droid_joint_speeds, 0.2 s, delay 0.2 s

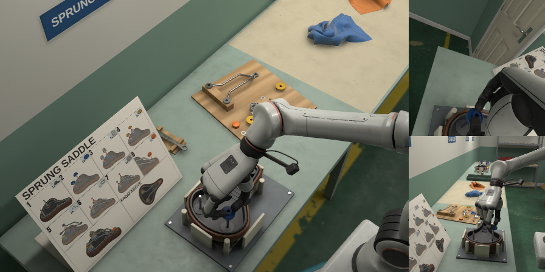R joints -15 -10 121 22 66 -90, 425 240 145, -8 3 -100, 34 94 0, 5, tips 25 47 155, 26 84 157, 9 64 89, -14 60 80, -31 60 72. Torso joints 371. Base. Camera 9 748 1256, 44 -45 -77, -72 -70 -1

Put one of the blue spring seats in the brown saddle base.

[0.00, 0.01, 0.04, 0.04, -0.05, -0.02, 1.00, 0.000, 0.000, 0.000, 0.000, 0.000, 0.000, 0.000, 0.000, 0.000, 0.000, 0.000, 0.000, 0.000, 0.000, 0.000, 0.000, 0.000, 0.000, 0.00]
